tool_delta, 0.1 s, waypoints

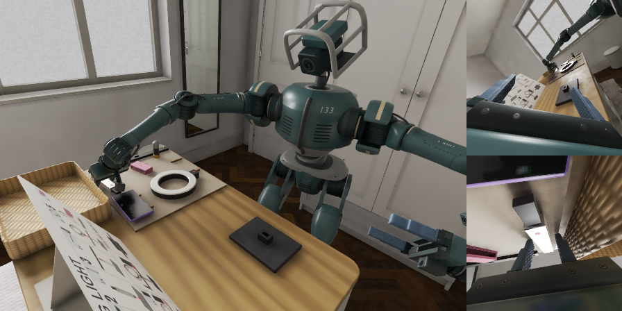R -424 510 774, -50 77 40, -63 -1 -77, 43. L 331 369 420, -88 -16 45, 16 79 59, 110. Base. Camera 1334, 2 45 89, 100 -4 0

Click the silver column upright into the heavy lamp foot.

R500500499501501500469 L500500500 B499500500
